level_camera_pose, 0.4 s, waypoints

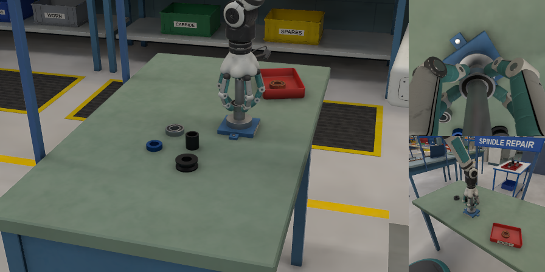R 85 647 1439, 0 100 0, -26 0 -97, 44, tips 0 -29 146, 29 -10 145, 18 25 146, -18 25 146, -29 -9 145. Base. Camera 724, -1 46 89, 100 2 0
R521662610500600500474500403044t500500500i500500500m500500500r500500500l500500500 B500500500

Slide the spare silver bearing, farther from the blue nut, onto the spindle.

R521662610500600500474500403049t500497499i503499500m502502500r499502500l497499500
